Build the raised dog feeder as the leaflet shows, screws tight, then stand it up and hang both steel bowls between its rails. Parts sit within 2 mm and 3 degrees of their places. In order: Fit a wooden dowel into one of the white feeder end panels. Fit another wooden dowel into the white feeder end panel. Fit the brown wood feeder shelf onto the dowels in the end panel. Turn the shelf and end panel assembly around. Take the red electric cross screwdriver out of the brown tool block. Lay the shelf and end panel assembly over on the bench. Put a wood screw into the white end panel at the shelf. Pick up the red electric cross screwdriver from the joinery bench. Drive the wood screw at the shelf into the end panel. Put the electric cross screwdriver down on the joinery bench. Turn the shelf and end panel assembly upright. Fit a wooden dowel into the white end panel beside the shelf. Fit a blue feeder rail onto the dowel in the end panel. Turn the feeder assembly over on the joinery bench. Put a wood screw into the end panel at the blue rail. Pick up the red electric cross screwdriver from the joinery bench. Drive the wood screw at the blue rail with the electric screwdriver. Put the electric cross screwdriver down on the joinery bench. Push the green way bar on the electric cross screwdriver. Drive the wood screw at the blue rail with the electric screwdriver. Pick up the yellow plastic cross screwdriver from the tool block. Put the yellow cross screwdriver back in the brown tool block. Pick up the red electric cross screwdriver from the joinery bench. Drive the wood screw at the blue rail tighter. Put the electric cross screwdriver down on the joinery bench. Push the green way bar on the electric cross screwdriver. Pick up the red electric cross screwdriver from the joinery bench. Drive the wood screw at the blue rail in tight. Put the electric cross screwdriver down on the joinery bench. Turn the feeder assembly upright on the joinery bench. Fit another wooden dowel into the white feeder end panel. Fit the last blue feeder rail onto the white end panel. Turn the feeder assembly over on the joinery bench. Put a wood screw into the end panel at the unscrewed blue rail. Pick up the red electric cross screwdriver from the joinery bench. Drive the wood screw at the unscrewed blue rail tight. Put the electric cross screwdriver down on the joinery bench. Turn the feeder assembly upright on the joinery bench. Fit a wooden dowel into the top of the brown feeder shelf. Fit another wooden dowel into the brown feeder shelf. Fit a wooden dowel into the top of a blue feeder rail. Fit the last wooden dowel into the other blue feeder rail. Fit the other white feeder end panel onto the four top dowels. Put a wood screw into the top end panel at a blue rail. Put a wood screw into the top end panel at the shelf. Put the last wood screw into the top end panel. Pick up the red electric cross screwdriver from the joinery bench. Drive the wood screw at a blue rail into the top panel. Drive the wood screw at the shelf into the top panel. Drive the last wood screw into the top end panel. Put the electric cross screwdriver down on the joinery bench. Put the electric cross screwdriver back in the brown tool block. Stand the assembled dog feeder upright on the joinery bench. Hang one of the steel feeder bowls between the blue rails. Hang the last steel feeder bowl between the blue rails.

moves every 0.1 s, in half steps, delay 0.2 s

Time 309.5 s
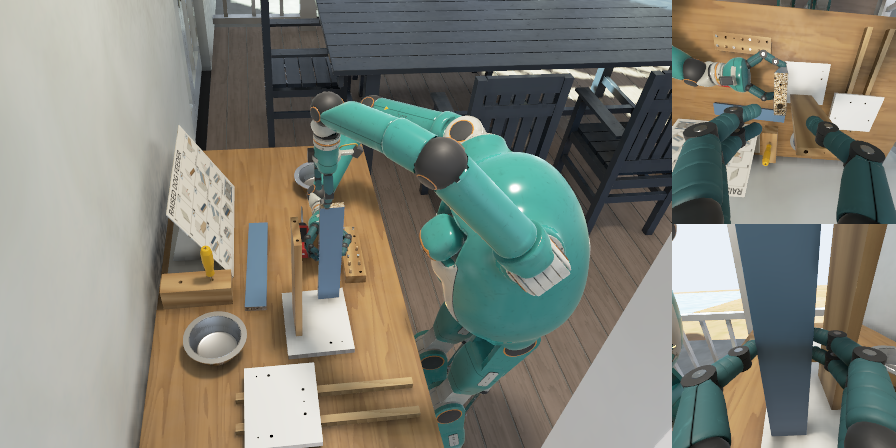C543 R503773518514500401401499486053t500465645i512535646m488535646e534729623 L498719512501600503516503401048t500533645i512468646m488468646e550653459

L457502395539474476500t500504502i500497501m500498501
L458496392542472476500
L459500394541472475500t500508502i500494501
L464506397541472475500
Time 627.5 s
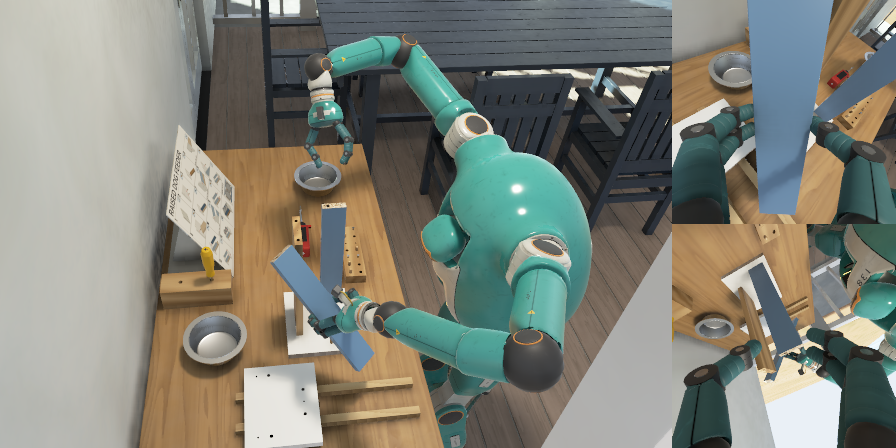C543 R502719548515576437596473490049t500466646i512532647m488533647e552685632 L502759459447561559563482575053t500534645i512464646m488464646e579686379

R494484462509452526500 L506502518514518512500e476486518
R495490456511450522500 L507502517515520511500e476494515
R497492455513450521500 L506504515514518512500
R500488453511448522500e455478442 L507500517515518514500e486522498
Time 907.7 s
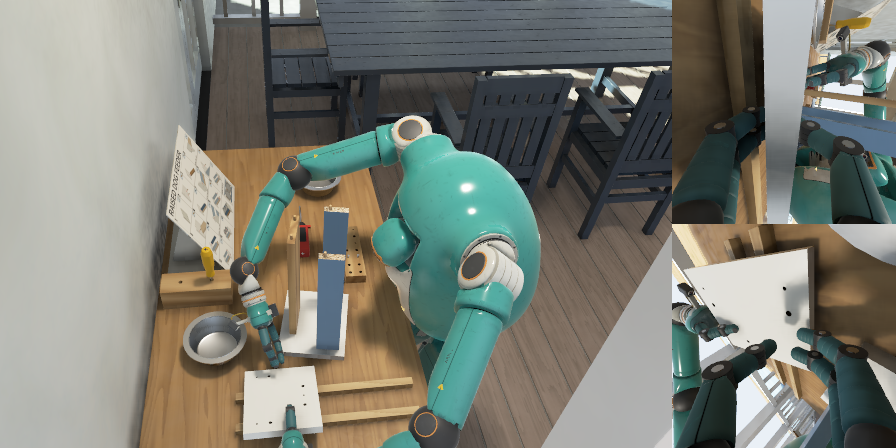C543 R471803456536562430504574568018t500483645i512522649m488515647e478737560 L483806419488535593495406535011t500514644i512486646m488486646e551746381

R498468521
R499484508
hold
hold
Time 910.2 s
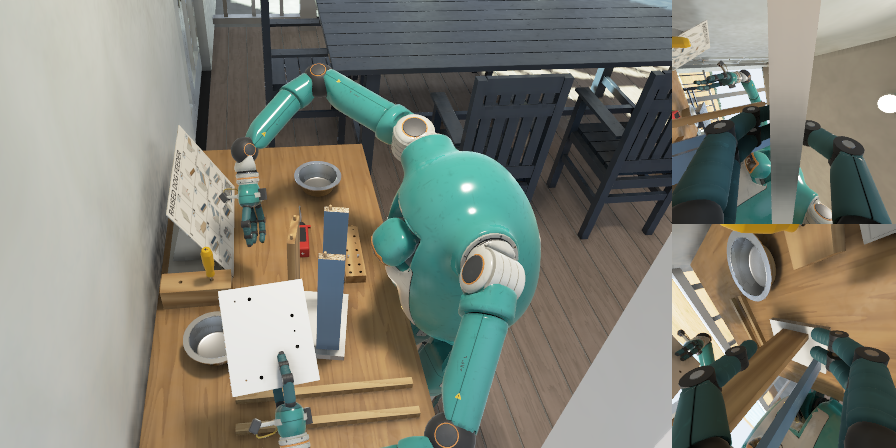C543 R452768528511578438517560579059t500461645i512538647m488538647e494700615 L479748419479445581521417449011t500514644i512486646m488486646e559751380

R482472573507508502500 L497454502532496509500e494518512
R489482545504506502500 L498470501519498506500
R494490522 L498486501510498503500
L498494501504500502500
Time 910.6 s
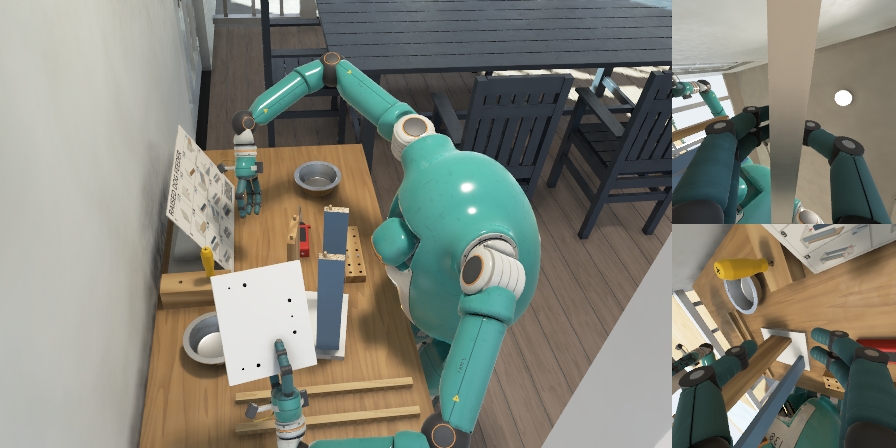C543 R447761546504582443521555580059t500461645i512538647m488538647e502696623 L478736419482424563529435430011t500514644i512486646m488486646e558757383

hold
L500498500501500502500
B499500499
L501498502 B491501496
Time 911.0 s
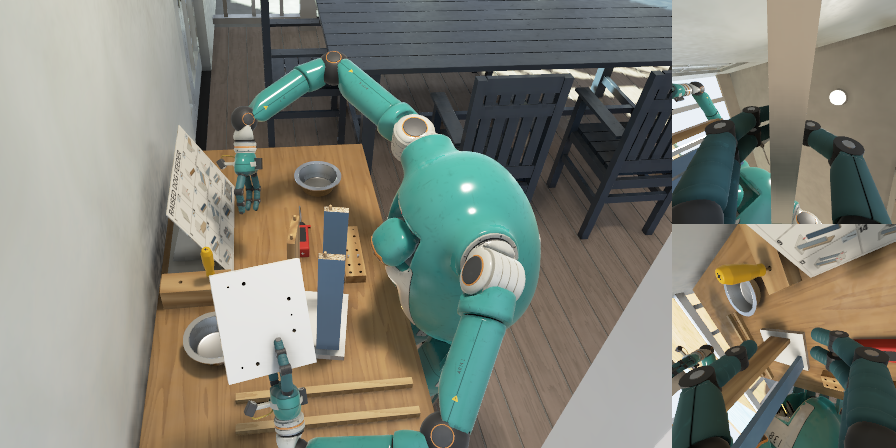C543 R446761548504582443522555581059t500461645i512538647m488538647e504695624 L477735419483423561530437428011t500514644i512486646m488486646e558757384

B477504489
B462507482
B451508476
B448509475
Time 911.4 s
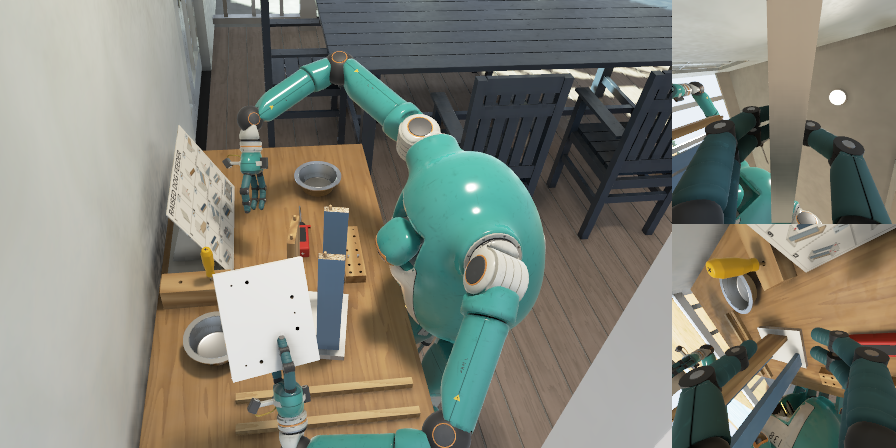C543 R455761552503582443524555580059t500461645i512538647m488538647e516695626 L483736422484422561527437427011t500514644i512486646m488486646e563757385

B452508477
B462506481
B477504488
hold
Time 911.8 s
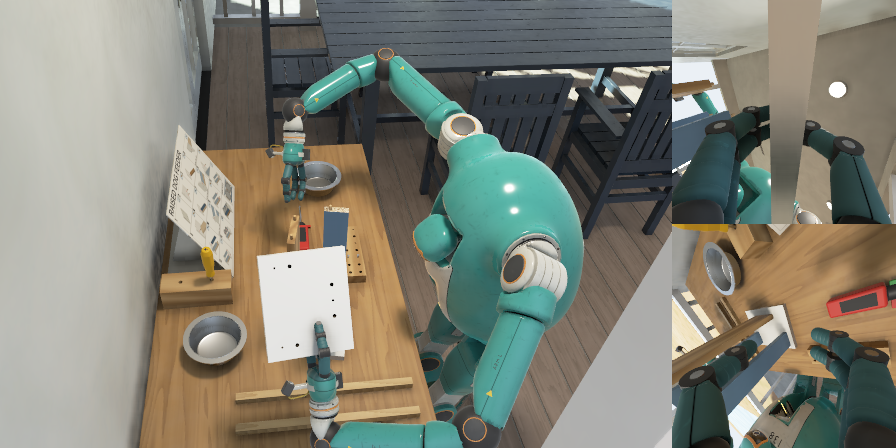C543 R479760561498582443529555578059t500461645i512538647m488538647e540695630 L498735429489422562523437426011t500514644i512486646m488486646e573757387

hold
hold
hold
hold
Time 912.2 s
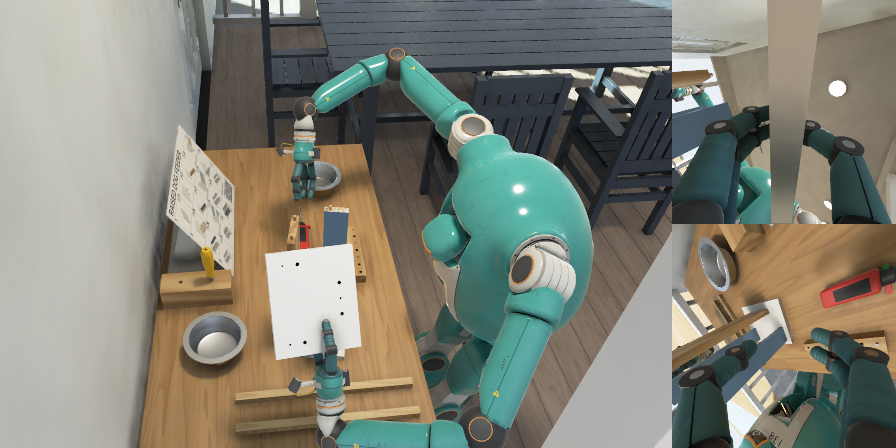C543 R482761562498582443530555578059t500461645i512538647m488538647e548695632 L500736430489422562522437425011t500514644i512486646m488486646e577757387

hold
hold
hold
hold
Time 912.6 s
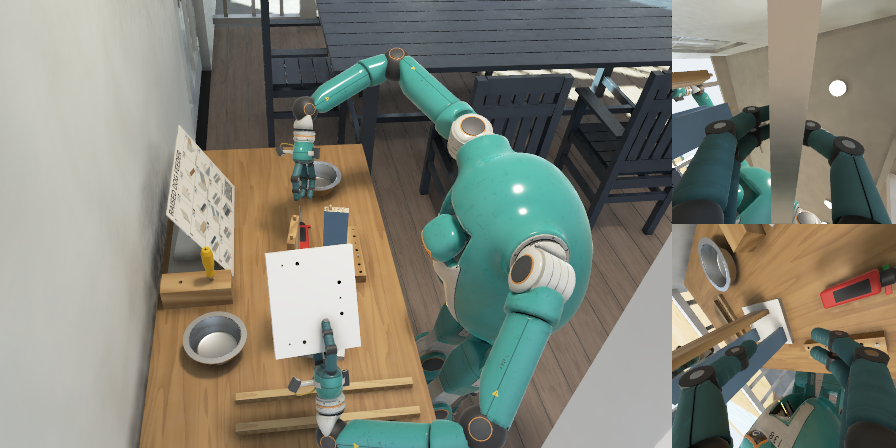C543 R483761562498582443530555578059t500461645i512538647m488538647e548695632 L500735431489422562522437425011t500514644i512486646m488486646e576757387

hold
R500484493494498502500 L493484508494502499500
R500468483486496505500 L481468519486504498500
R500442470476494508500 L468444534475506496500
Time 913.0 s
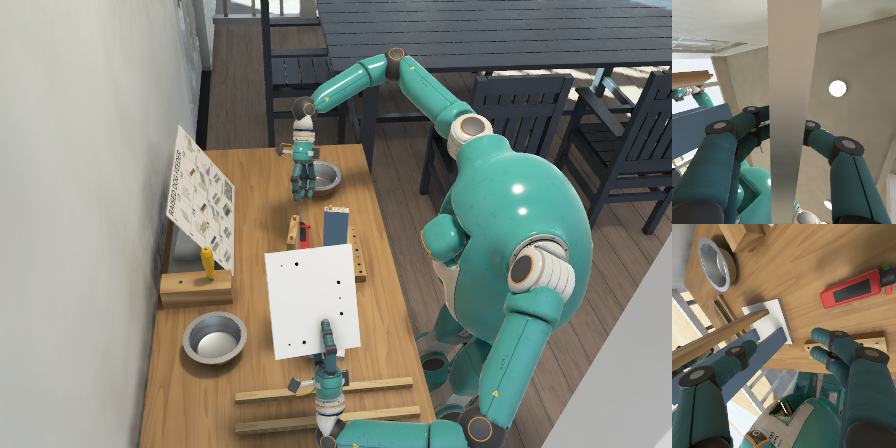C543 R483760562498582442530556578059t500461645i512538647m488538647e548695632 L500735431489423563522437426011t500514644i512486646m488486646e577757387

R502420459465492510500 L458428544466508495500
R499406458459490512500 L454412549462510493500
R498402460458492514500 L453406552460512490500
R496402464456496515500 L459402552462514488500e453402497
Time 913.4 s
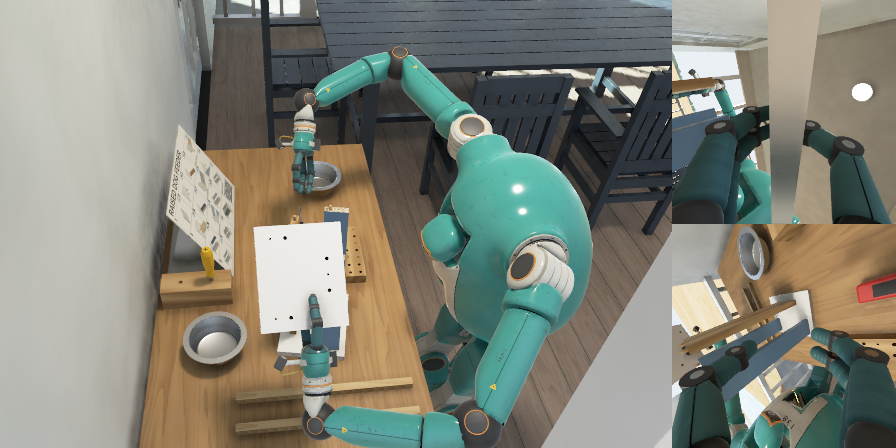C543 R483746554496568427522572566059t500461645i512538647m488538647e550695633 L492723438491438577516422439011t500514644i512486646m488486646e572748384

R496400468452498516500 L464402556462514488500e452400506
R504404468453498514500 L477416567463512490500e457410512
R512410462455498513500 L490438582464512494500
R522416452458496511500 L504460594464512499500
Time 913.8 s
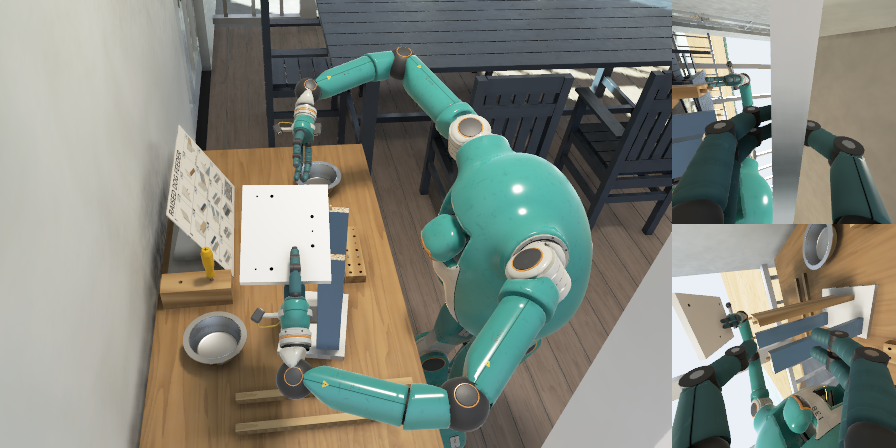C543 R482724546493540409511591539060t500461645i512538647m488538647e552696635 L484704451495464593503407464011t500514644i512486646m488486646e561728384

R528422447461496511500e501504502 L513474602464510502500
R527436455469496508500 L515486588471508501500
R520450466475498506500 L513490568478506501500
R514468475484498505500 L508494544486504501500
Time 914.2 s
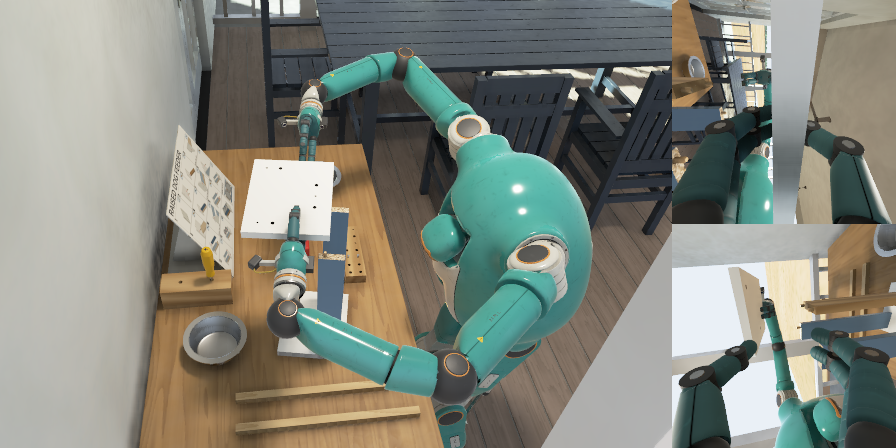C543 R487704535493509401502600509060t500461645i512538647m488538647e553697636 L485697473504492600500400492011t500514644i512486646m488486646e553711390

R508482487490498503500 L505494524492502503500
R505490494 L504496512
hold
hold
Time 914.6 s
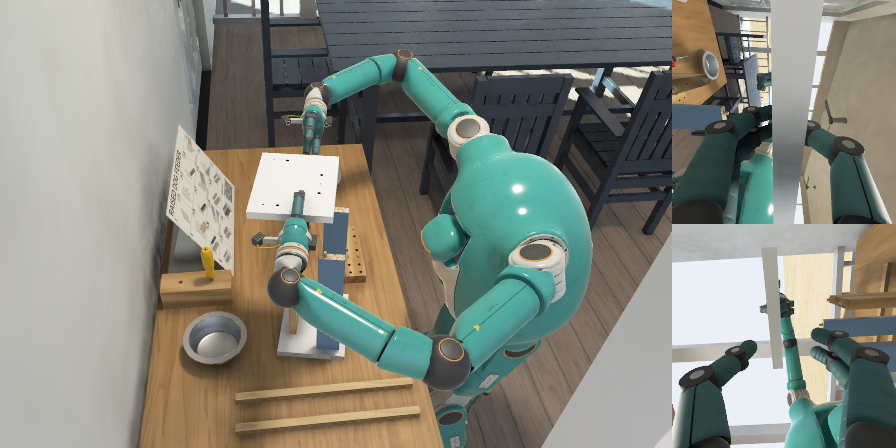C543 R489699532494500400500600500060t500461645i512538647m488538647e553699635 L486696479506500600500400500011t500514644i512486646m488486646e551708392

R500500500
L500500500502500499500
hold
hold
hold
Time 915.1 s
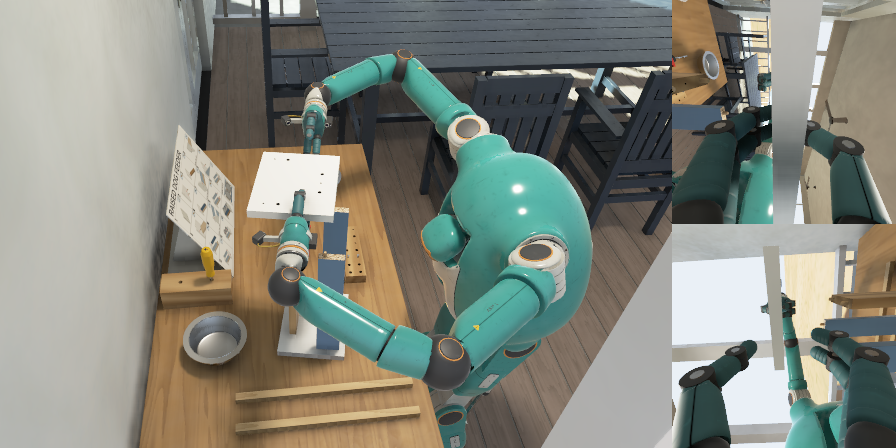C543 R489699532494500400500600500060t500461645i512538647m488538647e553699635 L486696480506500600500400500011t500514644i512486646m488486646e550708392

R501498492
R506494481
R511490467
R512488456
R509488448
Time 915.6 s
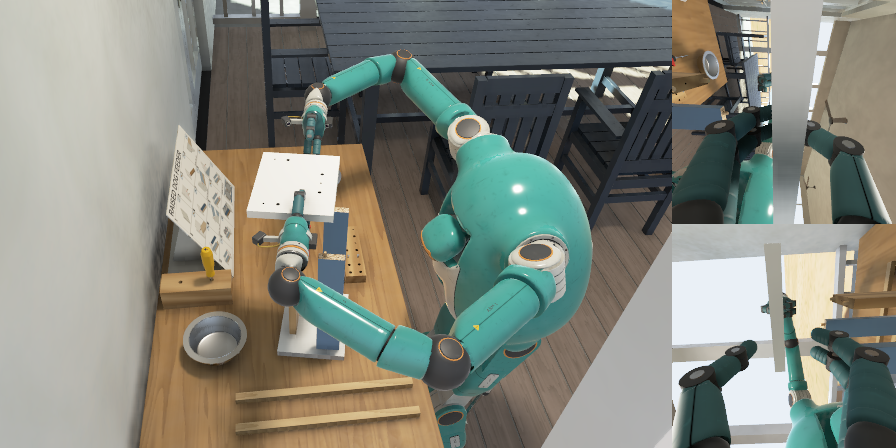C543 R490698529494500400500600500060t500461645i512538647m488538647e551699635 L486696480506500600500400500011t500514644i512486646m488486646e550708392

R505490446
R502494449
R498498454
R499500461e476498481
